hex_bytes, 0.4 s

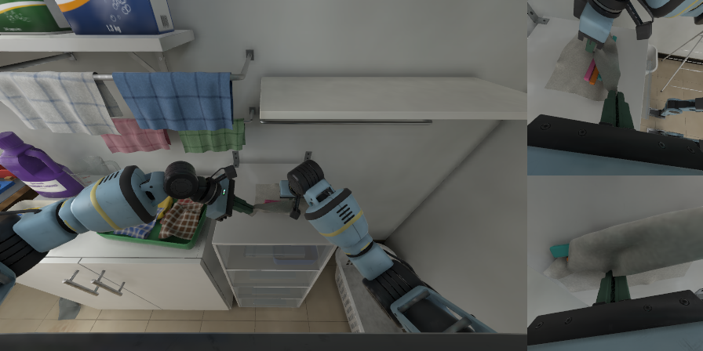R 108 497 418, 1 90 44, -100 1 0, 3. L -46 431 316, 69 72 13, 3 15 -99, 2. Base. Head 0 43. Camera 1397, 0 68 73, 100 0 0

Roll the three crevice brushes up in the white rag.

7D67FE7727F4800807F4E800800800800800800F8F800800800800800
